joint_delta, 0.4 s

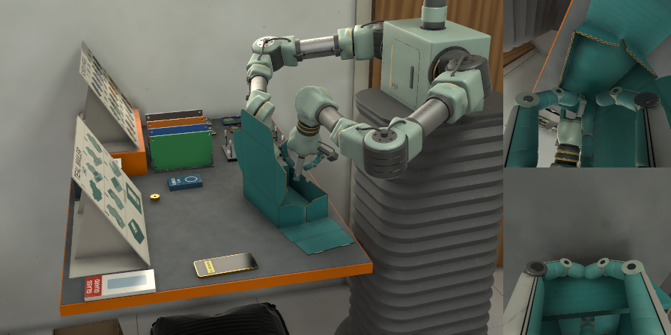R joints 84 28 -108 98 -120 86 70, 468 -127 16, -7 -2 -100, -92 40 5, 7, tips 0 -12 130, 7 0 127, -13 9 130. L joints 74 34 -78 120 -128 92 121, 425 38 130, 4 -37 -93, 44 84 -32, 30, tips 0 23 132, 20 -12 133, -19 -11 133. Torso joints 420. Base. Camera 993 1624 887, -24 -88 -40, -96 28 -3

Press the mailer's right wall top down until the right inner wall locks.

R496493506476506502507493t500513490i485508494m521479475 L500499500498500500499500t500499499i500500500m500499499 B500500500
